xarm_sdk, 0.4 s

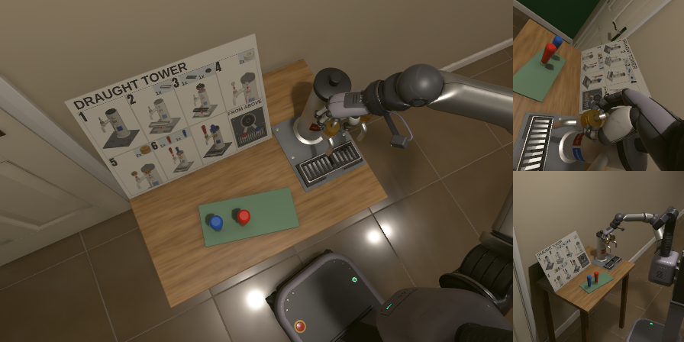R 499 -102 1025, -1 -1 -100, 74 67 -2, 26, tips 12 21 104, 20 59 105, 5 59 105, -8 34 53. Base. Camera 371 255 1668, 21 -24 -95, -60 -80 7
arm.set_servo_cartesian([498.8, -101.9, 1025.1, -179.0, 0.0, 132.0])
arm.set_gripper_position(271)
arm.move_thumb(12.0, 21.0, 104.1)
arm.move_index(19.7, 59.3, 105.3)
arm.move_middle(5.2, 59.2, 104.8)
arm.move_ring(-8.0, 34.0, 52.8)
base.move(0.0, 0.0, 0.0)

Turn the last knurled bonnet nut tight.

arm.set_servo_cartesian([498.5, -99.9, 1025.3, -179.7, -0.1, 72.4])
arm.set_gripper_position(106)
arm.move_thumb(14.1, 36.2, 100.3)
arm.move_index(18.6, 49.5, 103.4)
arm.move_middle(5.0, 49.8, 101.9)
arm.move_ring(-8.0, 34.0, 50.9)
